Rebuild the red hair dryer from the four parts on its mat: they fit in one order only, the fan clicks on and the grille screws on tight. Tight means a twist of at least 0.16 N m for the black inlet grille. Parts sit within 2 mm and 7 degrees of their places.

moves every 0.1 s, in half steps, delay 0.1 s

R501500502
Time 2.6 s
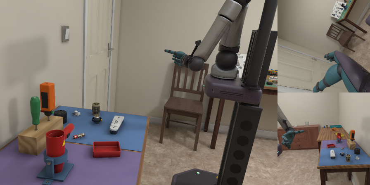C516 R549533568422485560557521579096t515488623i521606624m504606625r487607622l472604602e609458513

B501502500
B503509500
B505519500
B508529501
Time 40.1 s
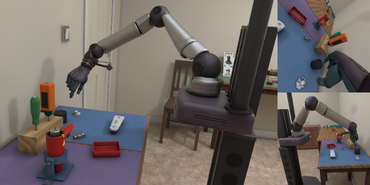C516 R430586504473596506476499403035t515512624i515581625m506543574r490540566l479539560e522489523

R492578553489512461500
R497568530495508476500
R501560514
R499546506500502497500
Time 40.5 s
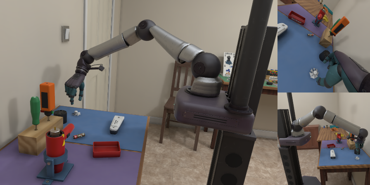C516 R429598514498600500469499405035t515512624i515581625m506543574r490540566l479539560e510505522

R501536502
R502524499
R502514499
hold
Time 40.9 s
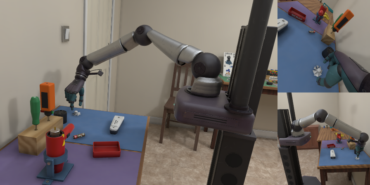C516 R428605515500600500468500405035t515512624i515581625m506543574r490540566l479539560e508510522

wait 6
R502498499
hold
hold
R500512497t500503500i500498500
R499524496t500508500i500493500m500500499r500500499l500500499
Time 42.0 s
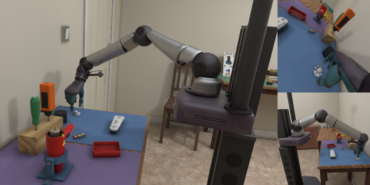C516 R428606514500600500468500405035t515512624i515581625m506543574r490540566l479539560e508511522

R499534496t500503500i500498500m500500501r499500500l501500500
R500536497t500506500i500494500m500500499r500500499l500500499
R502530499t500498500i500501500m500500501r500500501l500500501
R502520499
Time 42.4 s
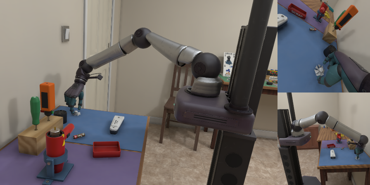C516 R428611514500600500468500405027t515518624i515577625m506543574r490540566l479539559e507514522

R502510499
R502506499
hold
Rt500505500i500496500
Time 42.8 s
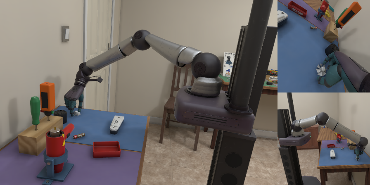C516 R428613514500600500468500405030t515516624i515577625m506543575r490540566l478539560e506516523

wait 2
Rt500505500i500496500
Ri500496500
hold
Rt499500500i500495500
Rt500501500i500499500
Rt500506499i501495499m500500499r500500499l501500499
Rt501511499i501491499m500500497r500500497l501500497
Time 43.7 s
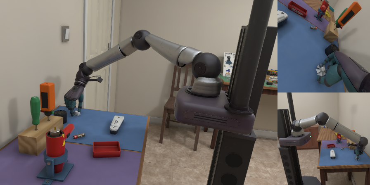C516 R428613514500600500468500405027t515517625i515575625m506543574r490540566l478539560e506516522

Rt500513498i501489498
R502494499t501513498m500500497r500500497l501500497
R502484499t501513498i501489498m500500497r500500497l501500497
R502468499m500500497r500500497
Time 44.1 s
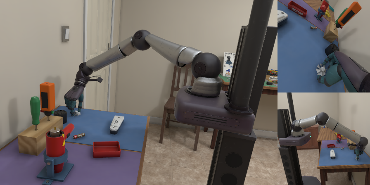C516 R428613514500600500468500405024t515519624i515573625m506543571r490540563l479539557e506516522

R502458499t500512498m500500497r500500497l500500498
R502464499m500500497r500500497l500500498
hold
Rm500500497r500501498l500501498
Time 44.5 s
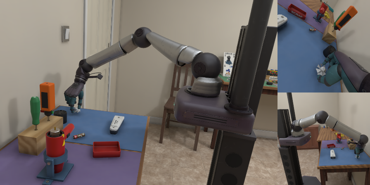C516 R428608514500600500468500405024t515520624i515573625m506543567r490540560l479539554e507512522

R503496500
hold
Rm500501498r500501499l500501499
R503486498
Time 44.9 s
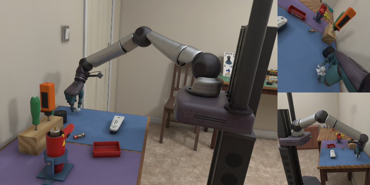C516 R428607514500600500468500405024t515520624i515574625m506543564r490541558l479540552e507512522

R504466495
R508442481508498507500t500513498i501488498m500501499r499501499l500501499
R521426457516498515500
R535420429530496527500
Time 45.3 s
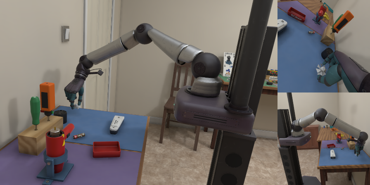C516 R428602513498600502468501405024t515520624i515574625m506545563r490542557l478541551e509508522

R548424404540494540500
R558434387545492547500
R567442373540490547500
R569446361530488540500
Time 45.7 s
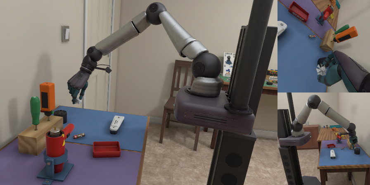C516 R434590499477595521469514406024t515520624i514574625m506545562r490542556l478542551e519485517

R566450358515488526500
R561450357502486516500
R552452356493486508500
R543450353491484504500
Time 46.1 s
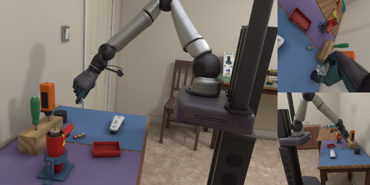C516 R444582477461588527473517405024t515520624i514574625m506545562r490542556l478542551e529470509

R534450352490484503500
R525450349490484503500e499470446
R515450349488484504500e491476442
R506450348488484504500e483480438
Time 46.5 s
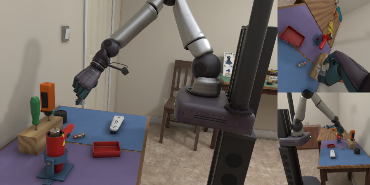C516 R449574453457588519481512403024t515520624i514574625m506545562r490542556l478542551e531464501

R495450349488486501500e475488436
R485450349486486488500
R477454352483488468500
R471458357482490449500
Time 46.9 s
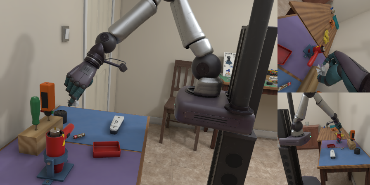C516 R448566428458590510489506401024t515520624i514574625m506545562r490542556l478542551e528461491

R470468363485490436500
R472486376489492438500
R479508398493494450500
R486526428496496468500
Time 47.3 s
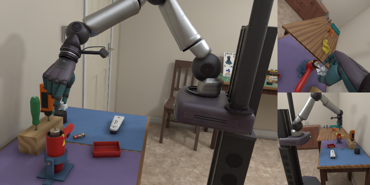C516 R445562406489599501495501400024t515520624i514574625m506545562r490542556l478542551e515467478

R493538458
R498542481
R502538493499500498500
R502530499
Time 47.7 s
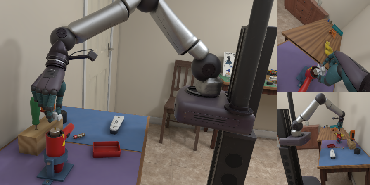C516 R444568399500600500497500400024t515520624i514574625m506545562r490542556l478542551e506475471

R502518499
hold
hold
R504500502
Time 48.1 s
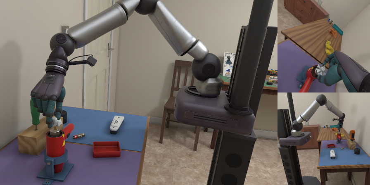C516 R444572398500600500497500400024t515520624i514574625m506545562r490542556l478542551e504477471

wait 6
R502498503
hold
hold
Rt499512498i502488498r500501499
R504500502502500499500
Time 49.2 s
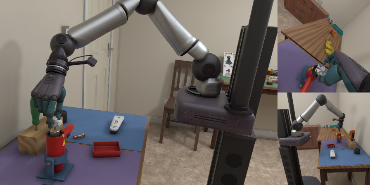C516 R444572399500600500496500400024t515520624i514574625m506545562r490542556l478542551e504477472

R503502500
R503506500
R503508500
R502510503
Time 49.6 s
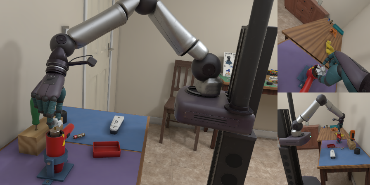C516 R444572399500600500497500400024t514520624i515574625m506545562r490543556l478542551e504477471

R502510503
R502510503
R503510500
R503510500
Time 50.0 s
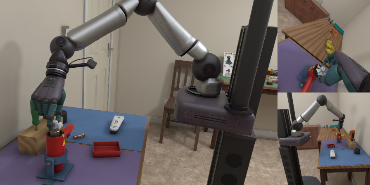C516 R444574399500600500497501400024t514520624i515574625m506545562r490543556l478542551e503478471

R503508500
Rt501512498
hold
hold
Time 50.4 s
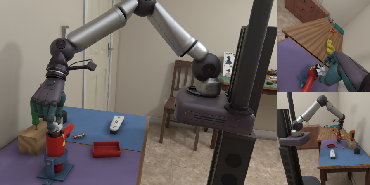C516 R444576399500600500496500400024t514520624i515574625m506545562r490543556l478542551e502479471

Rt501507499i501493499
Rt500501500i500499500
Rt500498500i500502500
Rt500497500i500503500
hold
Rt500499500
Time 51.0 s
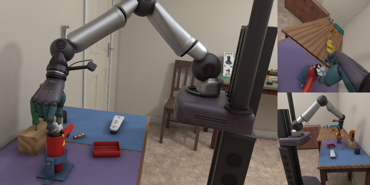C516 R444576399500600500496501400028t514518625i515577625m506545562r490543556l478542551e502479471

R503492500t500499500i500499500m500499505r500498504l500499504
R503478500i500499500m500498507r500499504l500499503
R503468500t501512500i500490500m500499511r500498510l501498508
R500464500t501513500i500488500
R500470500t500512500i500488500r500499505
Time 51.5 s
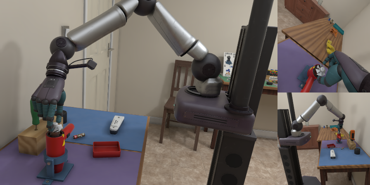C516 R444574399500600501497501400025t515519625i515574625m506543570r490541561l478540555e503478471

R500480500t500502499i500497499m500500501
Rt501510497i502489497m500500498r500500498l500500499
Rt500503500i500496500m500500501r500501500l500500501
Ri500499501m500500501r500500501l500500501
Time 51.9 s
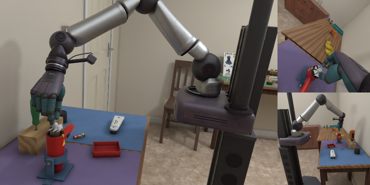C516 R444570398500600501496501400007t515531624i516562624m506544574r490540566l479539559e504477471

Rt499500501i499500501m500500501r500500501
Rt500503500i500497500
Rt500504500i500496500
Rt500501500i500499500
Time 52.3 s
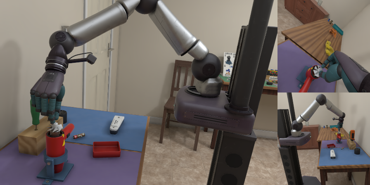C516 R444570398500600501496501400001t515535624i516558625m506544574r490540566l478539560e504477471

Rt501509497i502492497m500500498r500500498l501500498
Rt500503499i500497499m500500499r500500499l501500500
Rt501512496i502489496m500500498r500500498l500500498
Rt502519492i503482492m500500497r500500497l500500497
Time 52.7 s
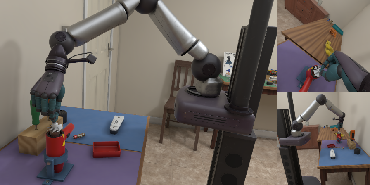C516 R444570398500600501496501400000t516540623i517553624m506544573r490540565l479539559e504477471

Rt502520491i503481491m500500497l501500497
Rt501511496i501490496m500500497r500500497l501501497
Rt500495502i498506502m500500504r500500503l500500503
Rt500497501i499503501m500500502r500500502l500500502
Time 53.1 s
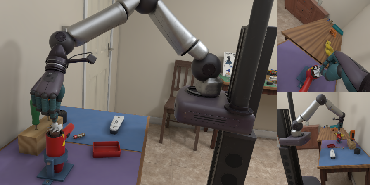C516 R444570398500600501496501400000t515542622i517552624m506544570r490540562l479540555e504477471

Rt500496501i500504502m500500504r500500504l500499503
Rt501507498i501494498m499500500r500501500l500500501
Rt502516493i503484493m500500497r500501498l500501498
Rt500497501i499502501m500500501r500500501l500500501
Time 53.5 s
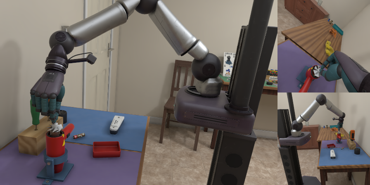C516 R444570398500600501496501400000t515541623i517553624m506544573r490541565l479539559e504477471

Ri498505502
hold
hold
R504502502t500503500i500495500
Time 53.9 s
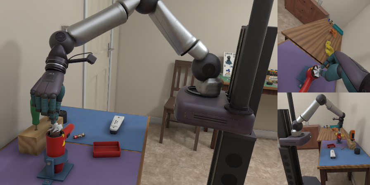C516 R444570398500600501496501400000t515537624i516557626m506543574r490540566l479539560e504477471

R504506502
R502512503t500504500i501494499
R501516502t500504500
R501518502t500505498i501492497m500500499r500500499l500500499
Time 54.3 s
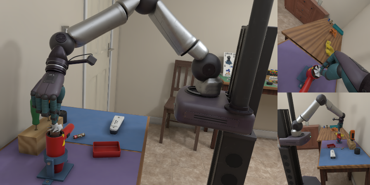C516 R444571398500600500496500400000t515540624i517553626m506543574r490540566l479539560e504477471

R501524502t502516493i503481492m500500497r500500497l500500498
R502530503t503526488i505472486l501500497
R502534503t503525489i505474487m500500497r500500497
R505538504t502520492i503480490m500500497r500500497l501501497
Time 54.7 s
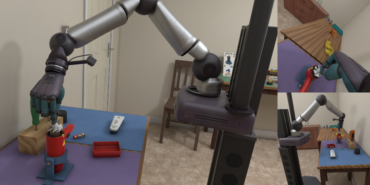C516 R443572398500600500496500400000t515540624i517550625m506543571r490540563l479539557e503478471

R505538504t502514495i502485494m500500497r500500497
Rt501508498i501491497m500500497r500501498
R507536502t500507498i499492497m500500499l500501500
R508526504
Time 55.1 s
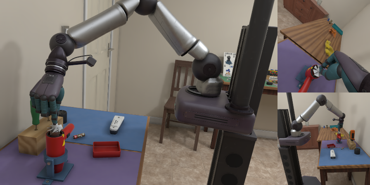C516 R443572398499600500496500400000t515540624i520550625m506544568r490541560l479540555e503478471

R502512503t502508498m500500502r500500501l500500501
R502498503t503509497i501491496m500500501
R502486503t503510497i501490496
R502480503
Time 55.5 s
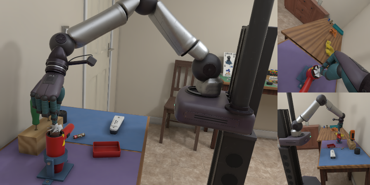C516 R444572398500600501497501400000t514540624i517550625m506544569r490541561l479540556e503478471

R502476503t502507498i501493498
Rt502508497i502491497
R504488502t502509497i502490496
Rt502511497i502489496
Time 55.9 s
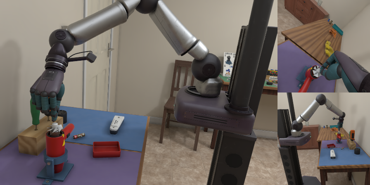C516 R443569398500600501496501400000t514540624i517550625m506544569r490541561l479540556e505476471

Rt502512496i501488495l500500499
Rt502513496i501487495m500500499r499500499
Rt502514495i502485494
R502488503t502509496i502490496
R502468506498502501500t501490501i499512502m500500502r500500502l500500502
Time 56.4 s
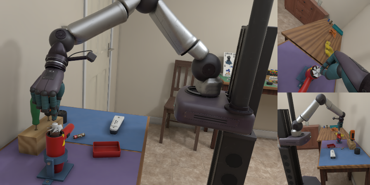C516 R444569398500600500496500400000t514541624i517550625m506544568r490541561l478540555e505476471

R498448524500506510500t501468501i498534503m500500505r500500505l501498503
R493436550501512522500t501463500i497543501m500500506
R487438580504520539500i498534498r500499503l501499502
R485448601505524554500r500500502
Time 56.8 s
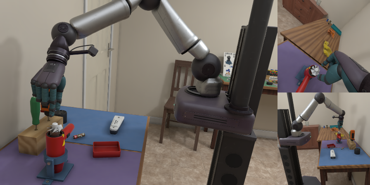C516 R443562401496600500494500400030t515514626i517575629m506543573r490541565l479538558e509472473

R482460616508528564500t500496499i500506497r500500501
R477468627509534566500i500502499l500501501
R472472636509538556500
R468476644505542536500i500499500
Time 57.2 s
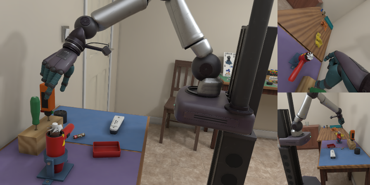C516 R438555418466594506479499402051t515502624i515592626m506543574r490540566l479539559e524461481

R462478650500546520500
R462484653496548511500
R459490653493548508500
R460500654492548506500
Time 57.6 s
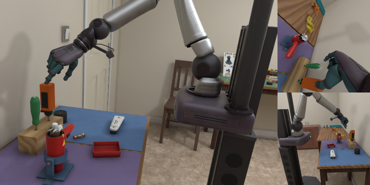C516 R431551442454587517457494410051t515502624i515591626m506543574r490540566l479539559e532458488

R461516651492548506500
R461534649492548506500
R463558637490548503500
R466582625485546496500
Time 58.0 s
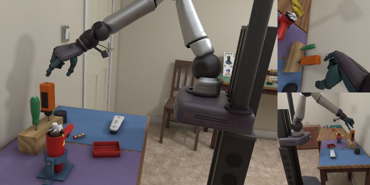C516 R424553466457587525435489425051t515502624i515591626m506543574r490540566l479539559e533460494

R470600604476542485500
R475610584466538471500e424556512
R479616563457534459500e414558489
R483616545454530452500e408566477
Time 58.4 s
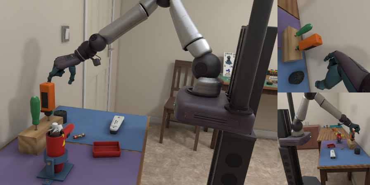C516 R419568484469592523418486444051t515502624i515591626m506543574r490540566l479539559e524468500

R487610530459526455500e414570482
R493600520469522466500e428568491
R498586511482516479500e446558501
R502570506490510490500
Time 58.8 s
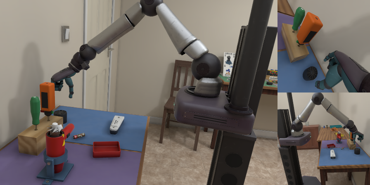C516 R417586489495600504409497460051t515502624i515591626m506543574r490540566l479539559e511478497

R501554502
R503540500499502498500
R501528502
R503516500
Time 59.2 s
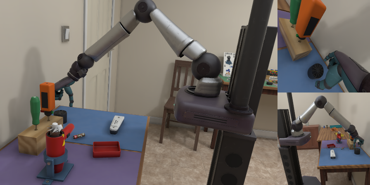C516 R417596490500600500407500464051t515502624i515591626m506543574r490540566l479539559e506485499

R502508499
hold
hold
hold
